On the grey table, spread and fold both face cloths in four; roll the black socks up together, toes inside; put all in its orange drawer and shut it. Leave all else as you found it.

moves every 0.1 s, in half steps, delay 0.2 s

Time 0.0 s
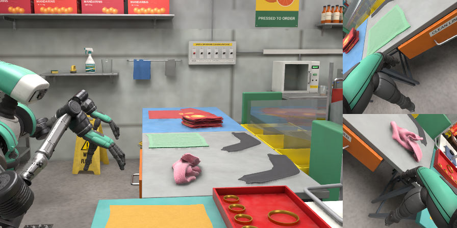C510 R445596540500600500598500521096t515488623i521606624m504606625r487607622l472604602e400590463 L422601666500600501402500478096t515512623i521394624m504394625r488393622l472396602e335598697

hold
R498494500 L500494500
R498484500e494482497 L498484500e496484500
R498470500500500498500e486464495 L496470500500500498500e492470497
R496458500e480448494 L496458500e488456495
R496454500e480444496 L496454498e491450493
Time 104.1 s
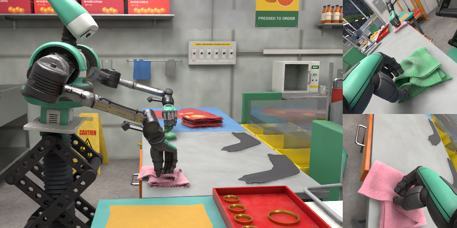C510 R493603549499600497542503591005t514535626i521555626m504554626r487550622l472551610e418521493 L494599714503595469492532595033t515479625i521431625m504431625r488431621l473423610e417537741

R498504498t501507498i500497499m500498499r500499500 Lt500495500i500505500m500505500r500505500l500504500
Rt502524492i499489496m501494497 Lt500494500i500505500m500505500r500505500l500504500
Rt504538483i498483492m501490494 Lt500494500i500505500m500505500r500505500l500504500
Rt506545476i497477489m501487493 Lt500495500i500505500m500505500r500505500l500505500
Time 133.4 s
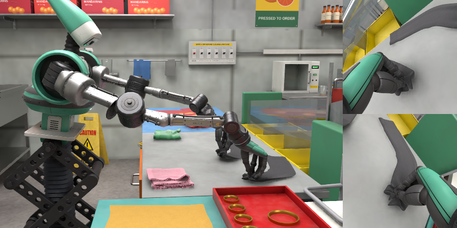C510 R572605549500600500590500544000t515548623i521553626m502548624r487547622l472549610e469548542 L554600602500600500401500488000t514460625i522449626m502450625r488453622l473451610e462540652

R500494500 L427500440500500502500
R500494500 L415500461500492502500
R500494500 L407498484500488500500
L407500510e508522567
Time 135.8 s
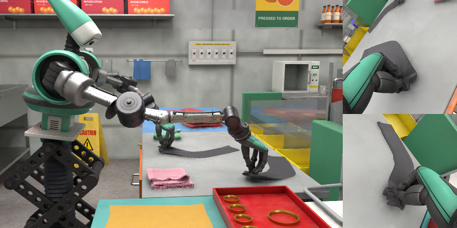C510 R573601549500600500590500544000t515548623i521553626m502548624r487547622l472549610e469548541 L494604637500600500411500545000t514459625i522449626m502450625r488453622l473451610e441546727

R442494551500524500500 L500496500t502513500i499483501m501484501r499475501l498475501
R432492565500528498500 L498494500t501526500i499474500m501477501r499471500l500473500
R433492577500532498500 L498492500t502531501i499475499m502480500r500478499l502481499
R439494583500532500500 L500488502t500519500i500485499m501486500r501490499
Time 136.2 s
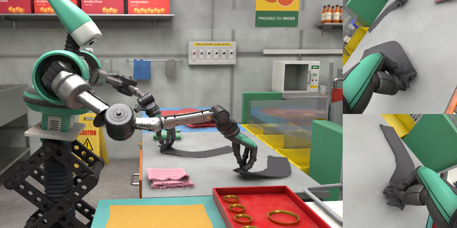C510 R562600558500600500595500530000t515548623i521553626m502548625r487547622l472549610e458559530 L494603637500600500411500545016t515467624i521436627m503436626r487433623l470430611e441545727

R447496588500532500500 L502480504t500506500i500496499r501496500l501496499
R450498592500532502500 L501472508500502500500t500499500
R458498595500532500500 L504464522500506500500r500499500e490468519
R464498595500532500500 L506456543500512500500e475460532
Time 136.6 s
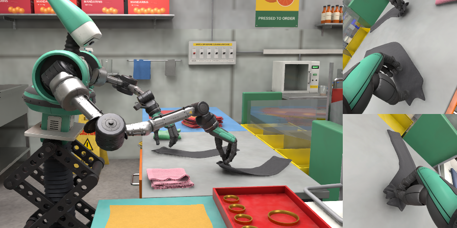C510 R551599574501600500600499510000t515548623i521553626m502548625r487547622l472549610e454564529 L495600637500600500411500545049t515486624i521421625m504422626r487422622l472421609e441545727

R474496598500532500500 L511448565500520500500
R480496601500532500500 L513444583500524500500
R487498603500528500500 L514446596500526500500
R492500602500522500500 L514452599500526500500
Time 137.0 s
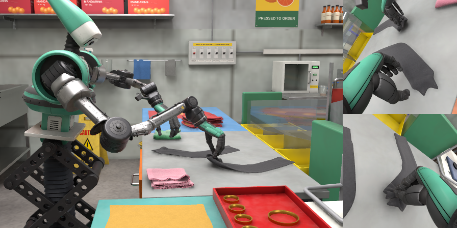C510 R544599597500600500599500484000t515548623i521553626m502548625r487547622l472549610e457570545 L497589650500600500417500556047t515484624i521422625m504422626r487422622l472420609e433535736

R499498602e527486583 L514462601500528500500
R501498602500500500500 L513470603500530500500
R502498600500490500500 L515474606500530500500
R498500600500486500500 L513476607500528502500
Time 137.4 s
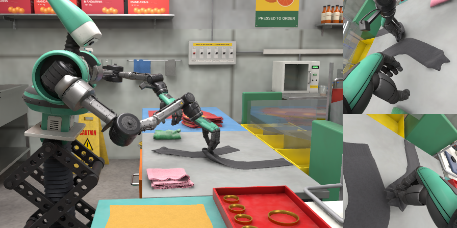C510 R543599618500600500597500474000t515548623i521553626m502548625r487547622l472549610e463568563 L499581671501600500430500572047t515484624i521422625m504422626r487422622l472420609e419529744

R492498600500482500500 L513476607500528502500
R482498599500480498500e510474553 L511476603500528500500
R468498594500484498500e513466537 L510478591500526500500
R457498587500488498500e516464529 L510482577502522500500
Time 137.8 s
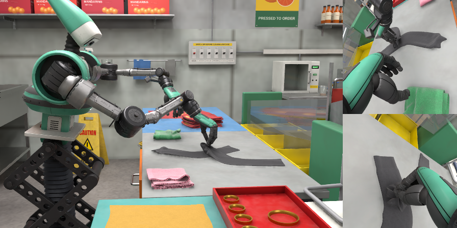C510 R542599637500600500599500485000t515548623i521553626m502548625r487547622l472549610e464565574 L502576691500600500444500583047t515484624i521422625m504422626r487422622l472420609e415528745

R440498575502496500500e514470521 L507488559502516500500
R425498558502506500500e513474513 L507490541502512500500
R411498537502514500500e512476503 L502494520
R404498516500520500500e512476495 L500496506500502500500
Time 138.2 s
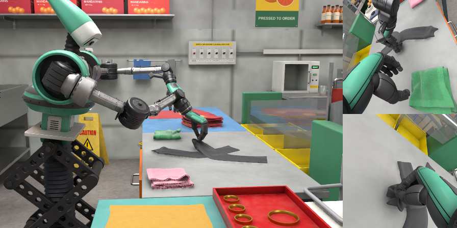C510 R532599655500600500600500490000t515548623i521553626m502548625r487547622l472549610e467558581 L503573707500600500456500590047t515484624i521422625m504422626r487422622l472420609e414527745

R403498488500528500500e509488487
R409500464500534502500e502510478 L500500500
R418502445500524502500e496524457
R427504432500512502500e495528437
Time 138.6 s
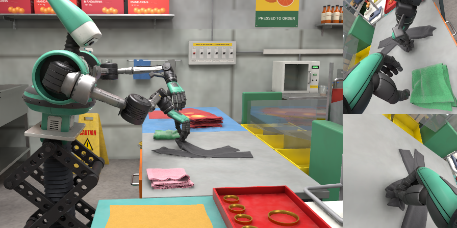C510 R509599655501600500596499471000t515548623i521553626m502548625r487547622l472549610e469555578 L504572708500600500458500591047t515484624i521422625m504422626r487422622l472420609e415527745

R442504429500498502500
R457506434500488502500
R472504450498486502500
R481502462498490502500
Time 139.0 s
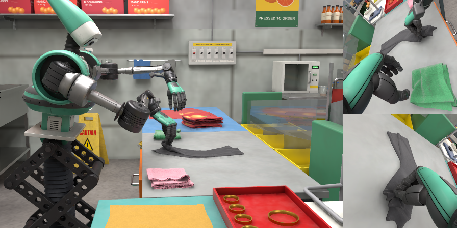C510 R497600642501600501596499470000t515548623i521553626m502548625r487547622l472549610e468559564 L504572708500600500458500591047t515484624i521422625m504422626r487422622l472420609e415527745

R490502481
R495500494
hold
R500498500
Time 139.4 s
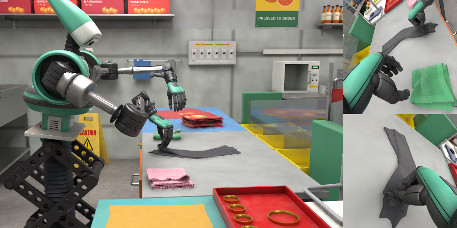C510 R494601637500600500597500475000t515549623i521553626m502548625r487547622l472549610e467560558 L504572708500600500458500591047t515484624i521422625m504422626r487422622l472420609e415527745

hold
hold
R519490492500510500500
R537482485502520502500
R548480480508518519500
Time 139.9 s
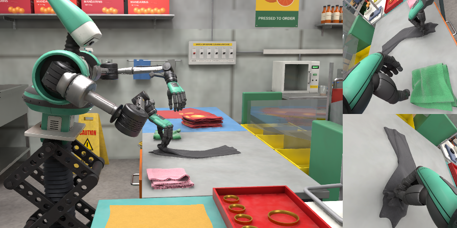C510 R495600636500600500596500472000t515549623i521553626m502548625r487547622l472549610e467560558 L504572708500600500458500591047t515484624i521422625m504422626r487422622l472420609e415527745

R548484480515512537500e505488484
R546488480520506552500
R546494480521502558500
R550510478523500560500
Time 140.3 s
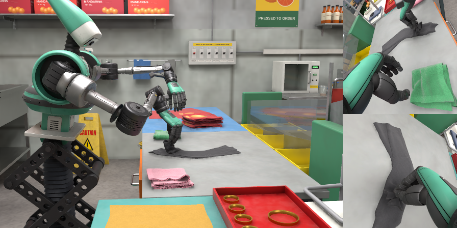C510 R504596633477597509590525464000t515548623i521553626m502548625r487547622l472549610e468558556 L504572708500600500458500591047t515484624i521422625m504422626r487422622l472420609e415527745

R554524478523500556500
R550532480520500548500
R542530483515500537500e510482527
R523520490508502521500e509484515
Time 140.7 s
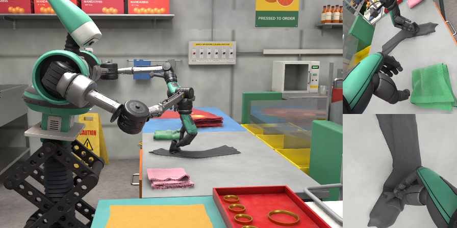C510 R514599629441577524572564472000t515548623i522553626m502548625r487547622l472549610e469557560 L504572708500600500458500591047t515484624i521422625m504422626r487422622l472420609e415527745

R508506495
hold
hold
R502498498498500496500t505533480i497475488
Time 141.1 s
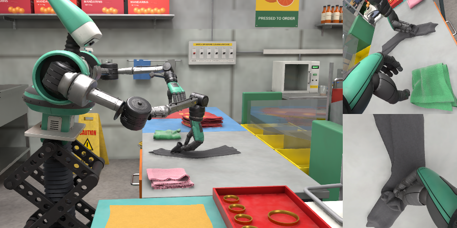C510 R517602628434570527565571474000t515548623i522553626m502548625r487547622l472549610e470555562 L504572708500600500458500591047t515484624i521422625m504422626r487422622l472420609e415527745

R508496497497500494500t504520489i498487495m502497497r500506501l499505501
R515490493495500488500t501495499i500505500m502512501r499516501l498515501
R519482492493498483500t501479502i500515500m501521501r499525501l500521500
R519464494488498473500t500472501i500515499m501518500r500517500
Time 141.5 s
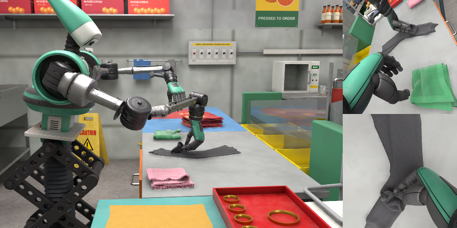C510 R518601627438574525569567473000t516548623i521556627m503550624r487553623l471554610e471554561 L504572708500600500458500591047t515484624i521422625m504422626r487422622l472420609e415527745

R510448497483500460500t500478501i500515499m501514500r501508498l501508499
R486432505480500450500t499489500i500507499r501503499l501506499
R455428514478498446500
R422450526482496450500m500501500
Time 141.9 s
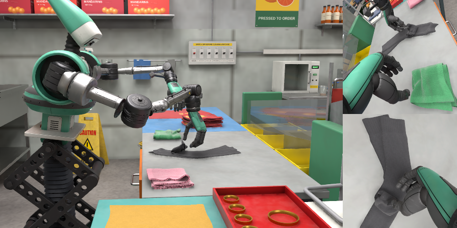C510 R521594626455588518581548468032t515523624i521570626m504570625r487569622l472570610e472552558 L504572708500600500458500591047t515484624i521422625m504422626r487422622l472420609e415527745

R399478532485496459500e500494494
R389500535489496467500e510474505
R389506535488496471500t500501500e518456522
R403508528490496477500e519456536
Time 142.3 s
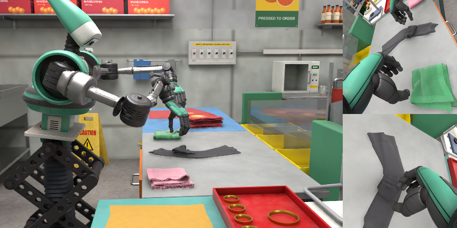C510 R503585632490599505593511466035t515522624i521572625m504572625r487571622l472574609e472548555 L504572708500600500458500591047t515484624i521422625m504422626r487422622l472420609e415527745

R426506522492498481500e515460539
R459504513495498490500e508474527
R486500505e503488510
hold
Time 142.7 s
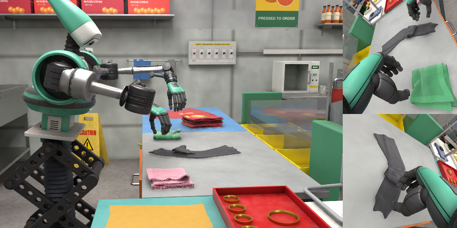C510 R488587636504600499594496467034t515522624i521572625m504572625r487571622l472574609e475542560 L504572708500600500458500591047t515484624i521422625m504422626r487422622l472420609e415527745

hold
R500504500
R502528500500500502500
R506554499
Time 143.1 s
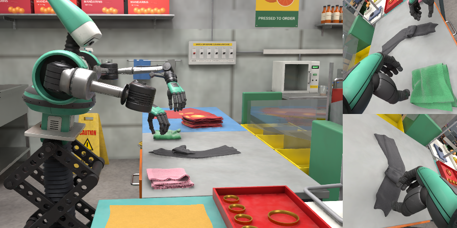C510 R487587636504600499595495468034t515522624i521572625m504572625r487571622l472574609e475540561 L504572708500600500458500591047t515484624i521422625m504422626r487422622l472420609e415527745

R508572497500498502500
R508576497
R506562497500498502500
R504540498
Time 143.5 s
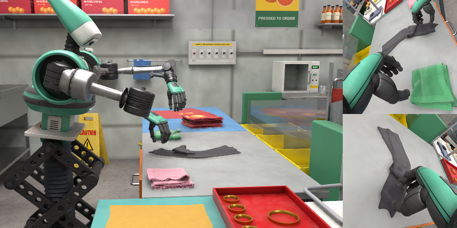C510 R489599636503600498595497468034t515522624i521572625m504572625r487571622l472574609e474545561 L504572708500600500458500591047t515484624i521422625m504422626r487422622l472420609e415527745

R502520500
R500510500
hold
hold
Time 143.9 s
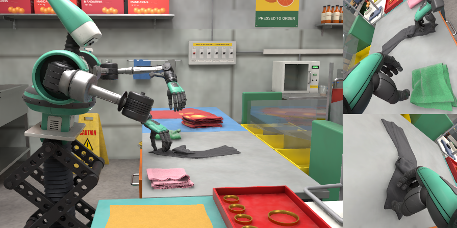C510 R489607636502600498595497469034t515523624i521572625m504572625r487571622l472574609e473549560 L504572708500600500458500591047t515484624i521422625m504422626r487422622l472420609e415527745

hold
hold
R500502498t500499500
hold
R500504500
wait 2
Ri500499500m500499500r500498500l500499500
Rt500504500i500495500m500496500r500494500l500495500
hold
Ri500495500m500495500r500494500l500495500
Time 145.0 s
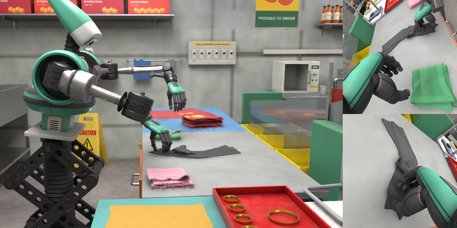C510 R489607636502600499595498469034t515522624i521571625m504571625r487570622l472574609e473549560 L504572708500600500458500591047t515484624i521422625m504422626r487422622l472420609e415527745

R500506498t501504500i500495500m500495500r500494500l500495500
Ri500495500r500494500l500495500
Rt501504500i500494500m500495500r500494500l500495500
Rt500504500i500494500m500495500r500494500l500495500
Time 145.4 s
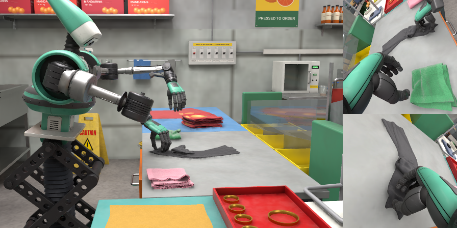C510 R489607636502600499595498469023t515527624i521564626m504565625r487561622l472566609e473549560 L504572708500600500458500591047t515484624i521422625m504422626r487422622l472420609e415527745

Ri500494500m500495500r500494500l500495500
Rt500504500i500494499m500495500r500494499l500495500
Rt500504500i500494499m500495500r500494499l500495500
Rt500504500i499494500m500495500r500494500l500495500
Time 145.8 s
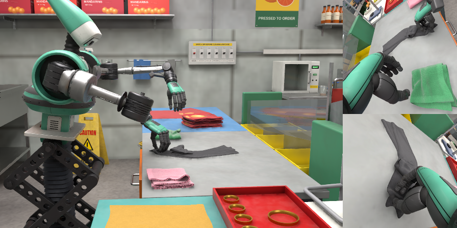C510 R489607636502600499595498469013t515530624i522557626m504559625r487554622l472560609e473549560 L504572708500600500458500591047t515484624i521422625m504422626r487422622l472420609e415527745

Rt500504500m500495500r500495500l501495500
R500504500t501504500i500495500m500495500l501495500
Rt501505500i500494498m500495500l500495500
Rt501505500m500495500l500495500
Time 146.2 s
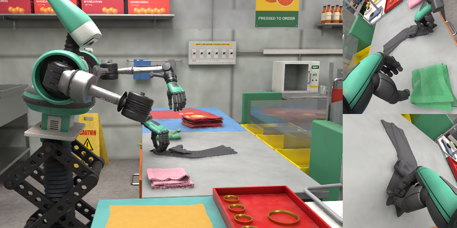C510 R489607636502600499595497469003t514534624i521552626m504553625r487548622l473554609e473549560 L504572708500600500458500591047t515484624i521422625m504422626r487422622l472420609e415527745

R500506500t500505500m500495500
Rt501511497i499495498m500498498
Rt503525490i498486495m500494496
R500506498t506538480i497479490m501490494
Rt506538479i499477489m501489494
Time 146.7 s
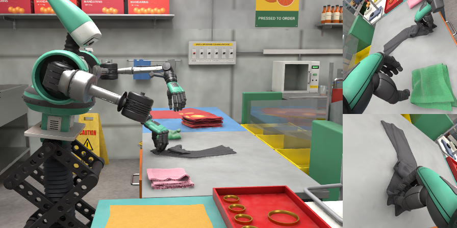C510 R489607636502600499595497469000t514536625i521550625m504549626r487548621l472549609e473549560 L504572708500600500458500591047t515484624i521422625m504422626r487422622l472420609e415527745

hold
hold
hold
R512484497
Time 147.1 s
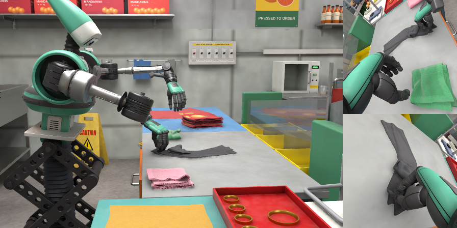C510 R489607636502600499595497469000t515538624i521549625m508550625r487548621l472549609e473549560 L504572708500600500458500591047t515484624i521422625m504422626r487422622l472420609e415527745

R527466492502498500500
R539452487502498502500
R546448484503500508500
R552458482510502529500
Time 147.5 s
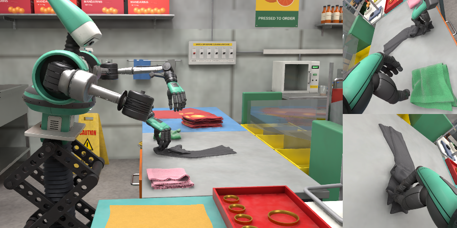C510 R494601634502600499595498470000t515538624i521549625m508550625r487547621l472549609e474546557 L504572708500600500458500591047t515484624i521422625m504422626r487422622l472420609e415527745

R556470483516500549500e499482464
R558486481519500560500
R560498481521500562500
R564518477519500558500
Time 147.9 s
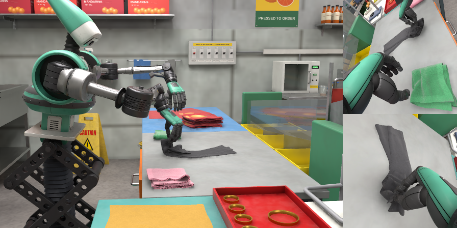C510 R505594631472596509591529471000t515538624i521549625m508550625r487547621l472549609e474543551 L504572708500600500458500591047t515484624i521422625m504422626r487422622l472420609e415527745

R568528478518500552500
R558534481514500543500
R544530484511500533500
R523518490505502516500
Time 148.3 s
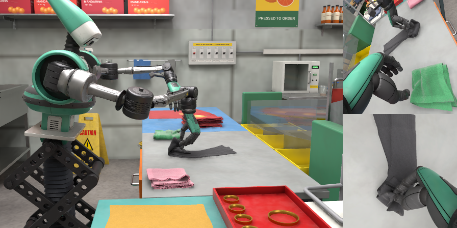C510 R517598627438576520572565477000t515539624i521549625m508550625r487547621l472549609e474545557 L504572708500600500458500591047t515484624i521422625m504422626r487422622l472420609e415527745

R508504497
hold
hold
hold
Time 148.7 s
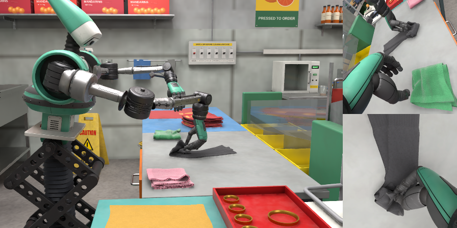C510 R520600626433571522567571478000t515539624i521549625m508550625r487547621l472549609e474545561 L504572708500600500458500591047t515484624i521422625m504422626r487422622l472420609e415527745

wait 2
R502498498500498498500t505536481
R506496497499498494500t503527487i499486493m497495496r500505501l498505501
R514490495497500490500t501501498i500507500m496512500r499518502l497518502
R521484494495500484500t500479501i501524501m499526501r499525501l498528501
